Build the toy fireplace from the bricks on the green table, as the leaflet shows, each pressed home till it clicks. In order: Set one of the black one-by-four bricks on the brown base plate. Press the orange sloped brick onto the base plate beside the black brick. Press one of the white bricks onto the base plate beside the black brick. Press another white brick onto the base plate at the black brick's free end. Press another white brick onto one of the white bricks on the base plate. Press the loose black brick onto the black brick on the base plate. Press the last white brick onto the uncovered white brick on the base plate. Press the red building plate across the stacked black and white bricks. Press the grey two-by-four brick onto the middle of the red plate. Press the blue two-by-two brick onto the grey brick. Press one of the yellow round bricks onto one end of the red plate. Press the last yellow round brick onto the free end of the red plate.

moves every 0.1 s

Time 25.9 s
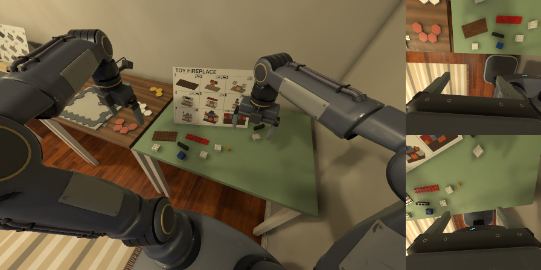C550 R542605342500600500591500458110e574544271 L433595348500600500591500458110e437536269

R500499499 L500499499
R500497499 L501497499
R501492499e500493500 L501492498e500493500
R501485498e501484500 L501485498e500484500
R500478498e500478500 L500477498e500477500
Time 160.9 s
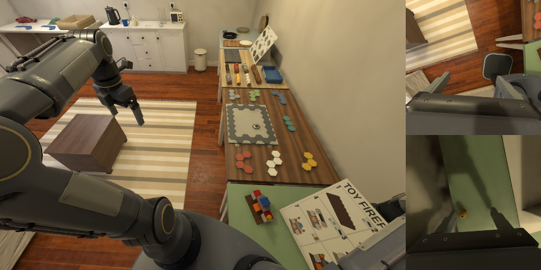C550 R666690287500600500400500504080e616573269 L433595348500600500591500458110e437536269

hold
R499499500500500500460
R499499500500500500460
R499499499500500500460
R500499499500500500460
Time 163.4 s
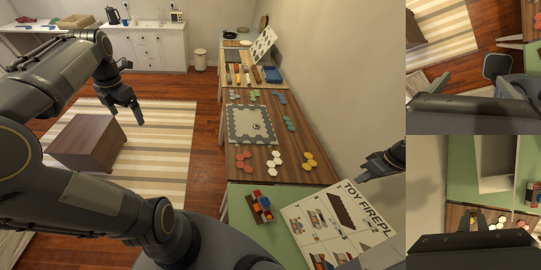C550 R640635312500600500403500478014e591545259 L433594348500600500591500458110e437536269

R453500533500493500500
R452499528501492500500
R448499523501492501500
R447499518500492501500
R445499511500493500500
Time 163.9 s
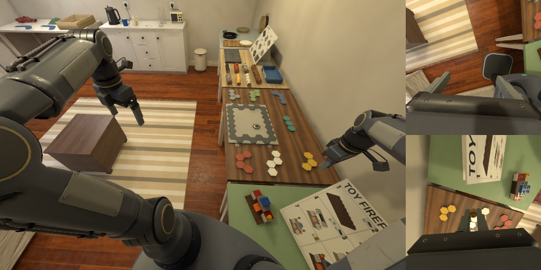C550 R614635325500600500406500465014e582543262 L433594348500600500591500458110e437536269

R443499505500492500500
R443499498500492500500
R445500493500493501500
R444500488500493501500
R446500485500492500500
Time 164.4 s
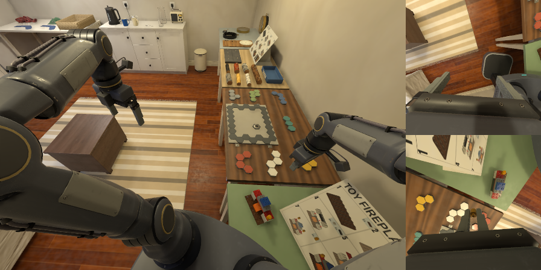C550 R585635322500600500412500452014e574538256 L433594348500600500591500458110e437536269

R446504484500492500500
R449511485500492500500
R457525487500493501500e493500506
R466539489500492501500
R478550492500492501500
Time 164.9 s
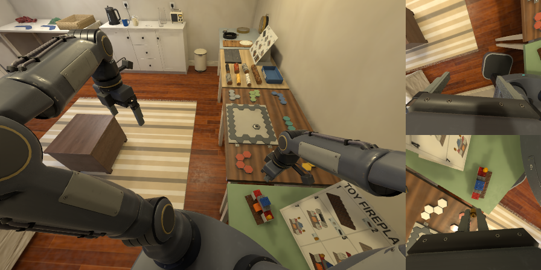C550 R563647316500600500420500440014e569537256 L433595348500600500591500458110e437536270

R486553495500492500500
R493552497500493500500
R496551498501493500500
R499541498501495501500
R500526499501497500500
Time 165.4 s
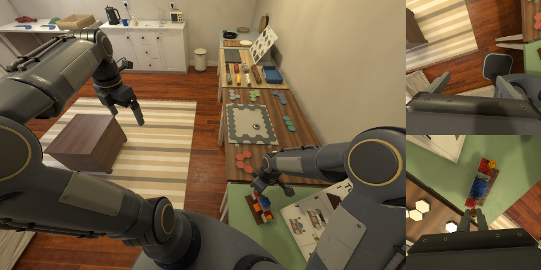C550 R560672315500600500427500432014e565545274 L433595348500600500591500458110e437536269

R501512499
hold
hold
R500499499
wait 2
R501500498
hold
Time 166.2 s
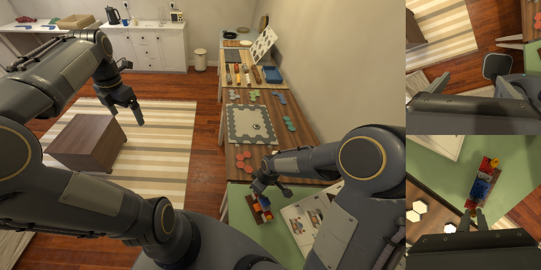C550 R560674315500600500427500431014e564546277 L433595348500600500591500458110e437536269

hold
hold
R501502499
R501505499
R501505500
R500504500
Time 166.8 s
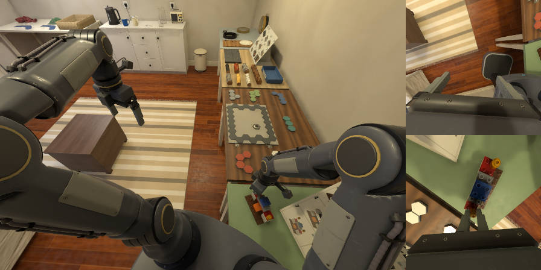C550 R560676315500600500427500431014e564547279 L433595348500600500591500458110e437536269

R500505499
R500506498
R501505498
R501506498
hold
hold
